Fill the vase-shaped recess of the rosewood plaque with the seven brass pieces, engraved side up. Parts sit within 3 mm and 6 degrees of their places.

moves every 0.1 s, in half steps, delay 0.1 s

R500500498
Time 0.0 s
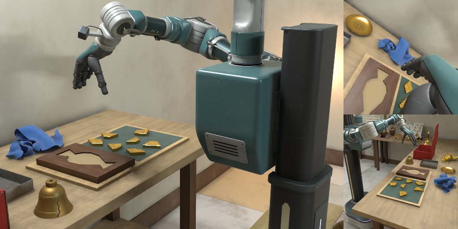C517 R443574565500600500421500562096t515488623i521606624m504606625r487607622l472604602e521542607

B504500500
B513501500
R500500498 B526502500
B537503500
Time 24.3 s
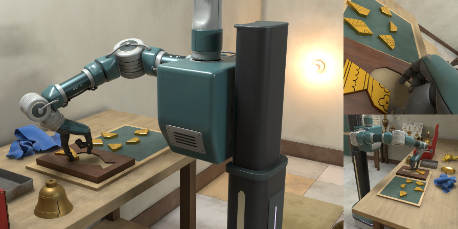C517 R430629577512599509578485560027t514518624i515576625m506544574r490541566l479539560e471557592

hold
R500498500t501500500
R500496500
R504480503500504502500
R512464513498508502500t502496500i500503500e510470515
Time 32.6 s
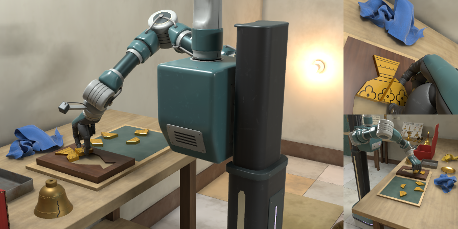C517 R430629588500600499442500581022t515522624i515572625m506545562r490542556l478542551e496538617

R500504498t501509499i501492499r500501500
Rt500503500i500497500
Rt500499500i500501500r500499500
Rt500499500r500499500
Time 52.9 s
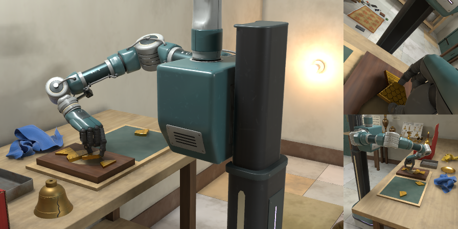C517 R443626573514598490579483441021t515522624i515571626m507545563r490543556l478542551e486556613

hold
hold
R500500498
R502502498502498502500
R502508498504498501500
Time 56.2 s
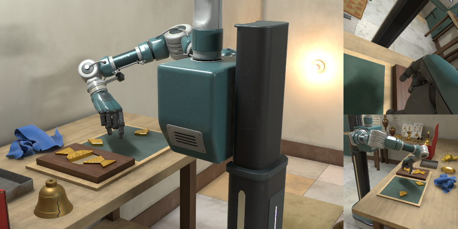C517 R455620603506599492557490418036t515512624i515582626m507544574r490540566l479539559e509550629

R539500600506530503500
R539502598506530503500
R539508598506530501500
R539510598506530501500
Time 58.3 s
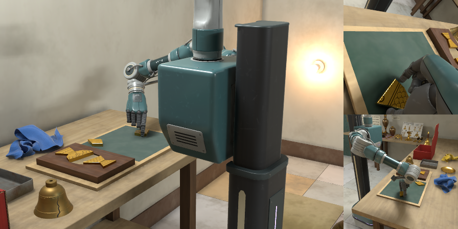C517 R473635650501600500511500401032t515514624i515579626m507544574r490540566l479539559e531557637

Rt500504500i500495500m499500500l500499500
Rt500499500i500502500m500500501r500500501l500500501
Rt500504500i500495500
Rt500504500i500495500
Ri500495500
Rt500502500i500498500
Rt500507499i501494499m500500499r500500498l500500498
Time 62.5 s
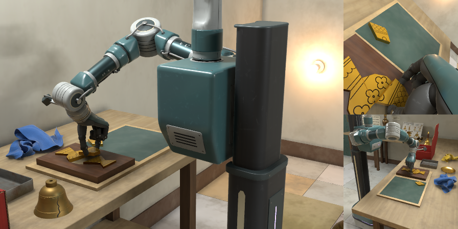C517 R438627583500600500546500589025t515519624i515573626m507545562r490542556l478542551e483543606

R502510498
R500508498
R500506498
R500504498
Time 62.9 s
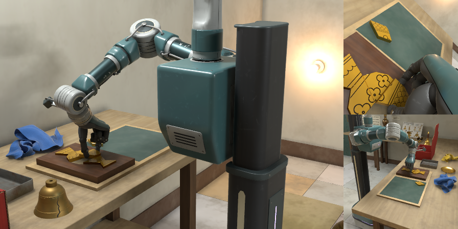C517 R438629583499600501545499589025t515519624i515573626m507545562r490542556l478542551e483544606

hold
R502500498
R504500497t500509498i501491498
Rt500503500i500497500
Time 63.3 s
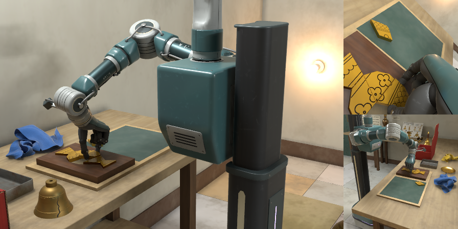C517 R438630583499600501545499589025t515519624i515573626m507545562r490542556l478542551e482544606

Rt500499500i500501500
Rt500499500
Rt500498500i500502500
Rt500498500i500503500
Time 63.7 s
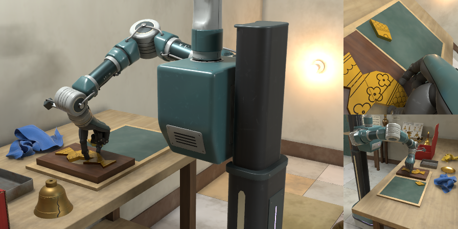C517 R439630583499600501545499589027t515518624i515574626m507545562r490542556l478542551e482544606

Rt500496500i500506500m500500502r500499501l500499501
Rt500498500i500504500m500499506r500497503l500500503
Rm500498507r500499506l501498505
Rm500499507r500499505l500499503
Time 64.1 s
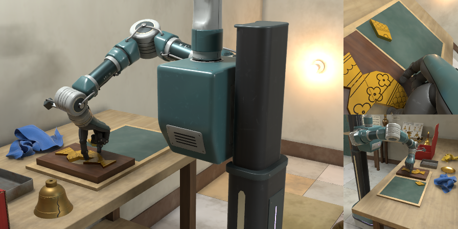C517 R439630583499600501545499589032t515514624i515579626m507544565r490541557l478541552e482544606

Rm500500506l501498504
Rr500500502
Rr500500502l501499503
Rr500500502
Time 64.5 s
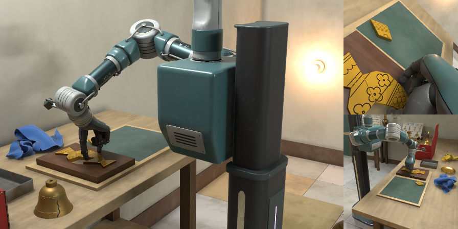C517 R439630583499600501545499589032t515514624i515580626m507543573r490540563l479539558e482544606

Rm500500501r500500502
R500496500r500500502l500500501
R501480504500504500500
R500462512500508500500t500499500i500501500
R495456539500516500500
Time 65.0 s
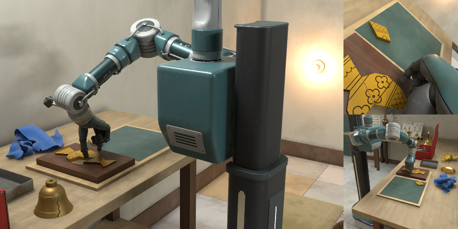C517 R439628584499600501547500588032t515514624i515580626m507543574r490540566l479539560e483543606

R493460568500524500500
R494474590500528500500
R493486598500530500500
R493498600500532498500
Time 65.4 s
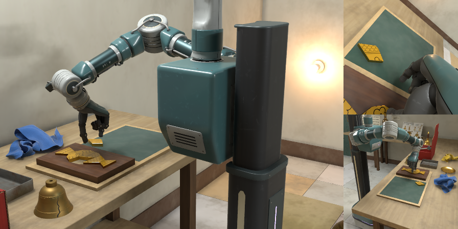C517 R437621599499600501561500579033t515514624i515580626m507543574r490540566l479539560e488540611

R491506598500532498500e508516513
R492520592500530500500e501526510
R493530584500528502500
R496542561500522500500
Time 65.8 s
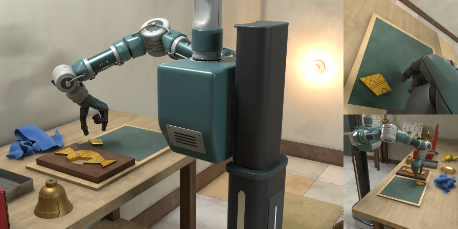C517 R435623619500600500577500564033t515514624i515580626m507543574r490540566l479539560e490544615

R498542534500516500500
R499528510502508500500
hold
R500500498
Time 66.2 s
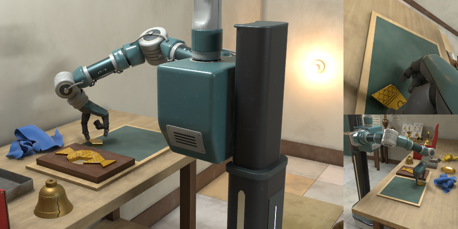C517 R434630626500600500583500556033t515514624i515580626m507543574r490540566l479539560e489551615

hold
hold
R499508496
R499516496
R500518498
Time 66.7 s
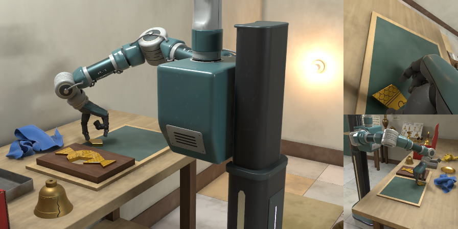C517 R434631626500600500583500556033t515514624i515580626m507543574r490540566l479539560e489552615

R500516498t500503500i500497500
R500512498t501504500i501495500
R499508496t500502500i500498500
Rt500501500i500499500
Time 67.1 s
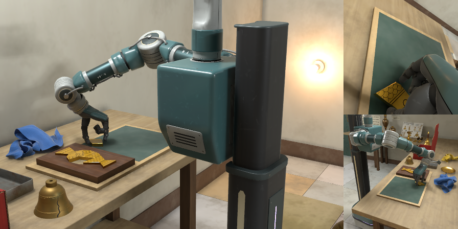C517 R434635626500600500583499556030t515516624i515578626m507543574r490540566l479539560e488554615

hold
Rt500502500i500496500
Rt500505500i500494500
Ri500494500
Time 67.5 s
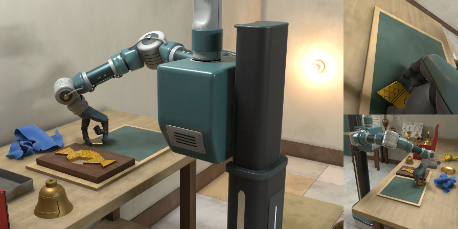C517 R434635626500600500583500556027t515517624i515575626m507543574r490540566l479539560e488554615

Rt500505500i500498500
Rt500503499i501494499
Rt500508499i501490498m500500497r500501498l500501498
Rt501511498i502486497r500500497l501500497
Rt501512498m500500497r500500497l501500497
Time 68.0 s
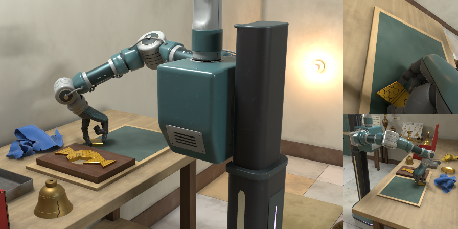C517 R434635626500600500583500556024t515519624i515573626m507543574r490540566l479539559e488554615

Rt501513498m500500497r500500497l501501497
Rm500500497r500500497l501500497
Rm500500497r500500497l500500498
R502496498m500500497r500500497l500500498
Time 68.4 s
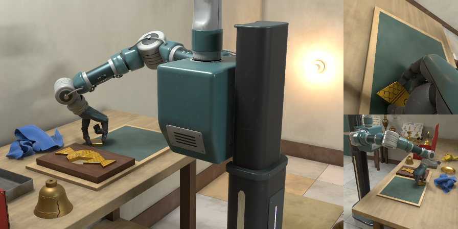C517 R434635626500600500583500556023t515520624i516572626m507544569r490540561l479540555e488554615

R499482496500508502500
R499466492500518502500m500500497r500501497l500501498
R499456478500538502500
R499456462498556502500m500500497l500501498
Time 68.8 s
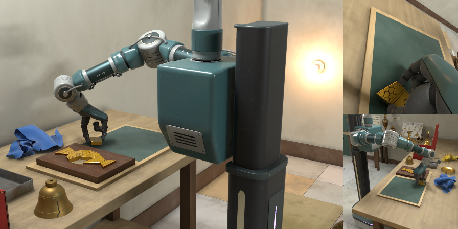C517 R434632625499600500586500551023t515519625i516572626m507544566r490540558l479540553e488553615

R497462448498568502500
R498472440498572502500i501487497m500501498r499501499l500501499
R499480434498574502500
R497484434501576504500
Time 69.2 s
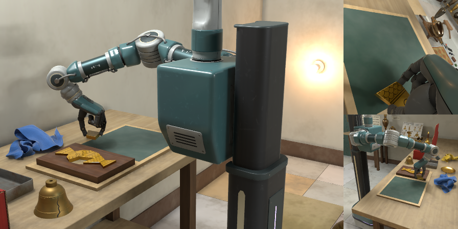C517 R433625616498600500600502509023t515519625i516572626m507544563r490541557l478541551e486553613

R497488434501576504500t502512498r500502499e507502507
R497492434501576504500e512500513
R497492434501576504500e518496518
R497494434501576504500
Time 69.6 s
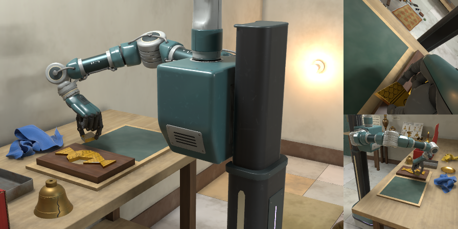C517 R433623603496600503590505457024t516519625i515572625m507545563r490543556l478542551e488553614

R497496432503576504500
R495500432503576504500
R495502432502576502500
R495504434502576502500t500513498
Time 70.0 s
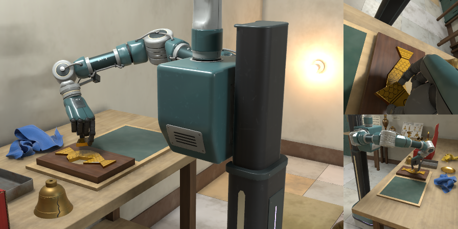C517 R432622590496600507555508417024t516519625i515572625m507545563r490543556l478542551e493552619

R496506436502574502500
R496508440503570504500
R497514450502556502500e515476504
R498518466502542502500
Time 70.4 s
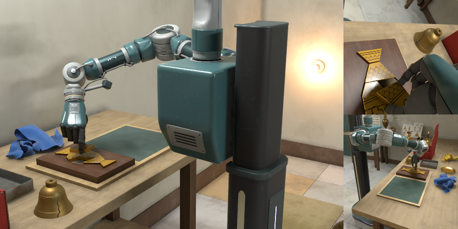C517 R431624577500600510506510401024t516519625i515572625m507545563r490543556l478542551e499548622

R500514482502522502500
R501504492500508502500
hold
hold
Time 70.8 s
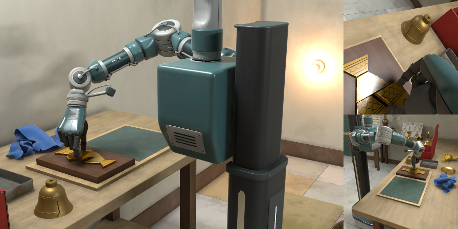C517 R431626573502599510486511401024t516519625i515572625m507545563r490543556l478542551e499545622

R502502498504496497500
R502504498506494497500
R502508498
R500508498502498500500
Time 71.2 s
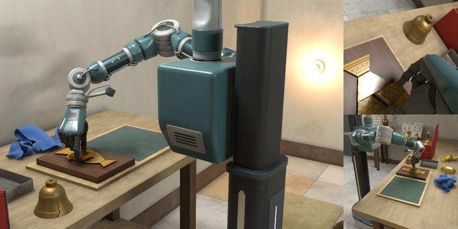C517 R431627573503599512489512401024t516519625i515572625m507545563r490543556l478542551e498545621

R502508498
R500506498
hold
R499502496t500510498i501491498
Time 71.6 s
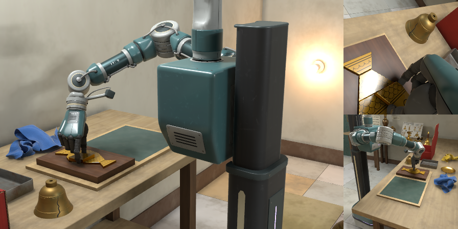C517 R431629573503599513490513401024t516519625i515572625m507545563r490543556l478542551e498546621

Rt500503500i500497500
Rt500499500i500501500
Rt500499500i500501500
Rt500498500i500502500
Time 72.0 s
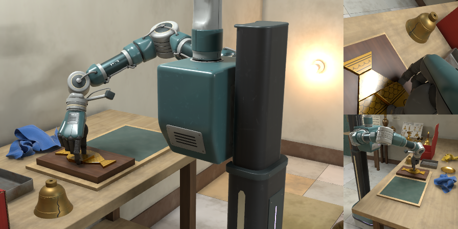C517 R431629573503599513490513401025t516518625i515573626m507545563r490543556l478542551e498547621

Rt500499500m500499503r500498502l500499502
Rt500499500i500503500m500499507r500499504l500499503
R502500500t500498500i500503500m500499509r500498507l501497504
R502500502i500503500l501499505
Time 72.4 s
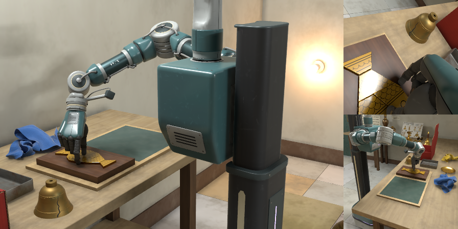C517 R431629573503599513490513401027t516517625i515575626m507544566r490542558l478541552e498547621

Rm500500505r500500504
R500500500r500500502l500500503
Rr500500502
Rl500500502
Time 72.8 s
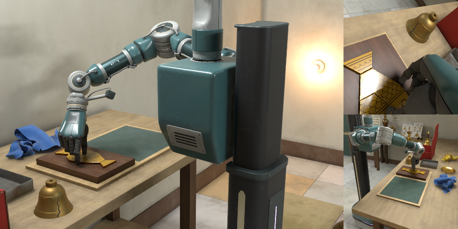C517 R431629573503599513490513401030t516515625i515578626m507543574r490541564l479539558e498547621

R500496498
R501478496
R505454495498500500500t500498500i500503500r500499501
R521430487494500501500t500492500i500508500
R536416479490500501500t500491500i500509500
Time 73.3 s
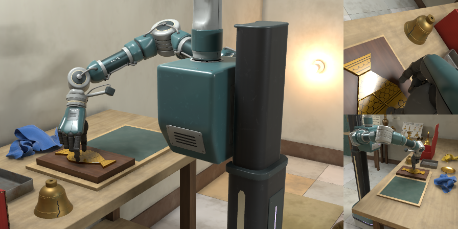C517 R432625573502599512489512401031t516515625i515578626m507543574r490541565l478539559e499544622

R545410472488500504500
R547416472488500502500
R541428474488500502500
R533446477492500501500
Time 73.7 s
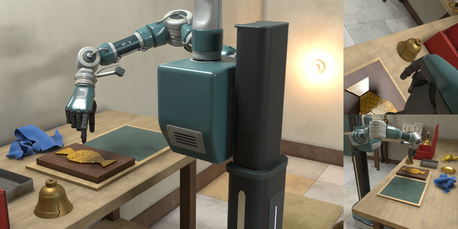C517 R440608568500600505489505401043t515507625i515587626m507543574r490540566l478539559e509537625

R518470486496500501500
hold
hold
hold
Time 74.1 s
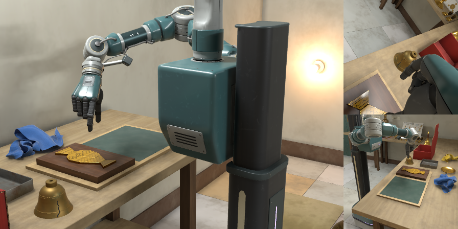C517 R444600566500600501489501401044t516506625i515587626m507543574r490540566l478539559e514534626

R502500498
hold
hold
R502500498
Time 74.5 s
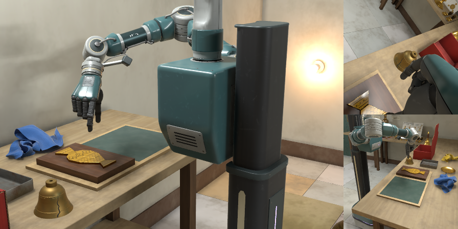C517 R444600566500600501489501401044t516506625i515587626m507543574r490540566l478539559e514534626

hold
hold
hold
hold
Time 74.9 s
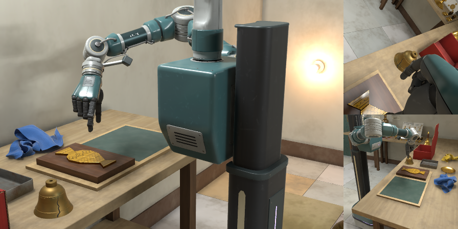C517 R444600566500600501489501401044t516506625i515587626m507543574r490540566l478539559e514534627

done
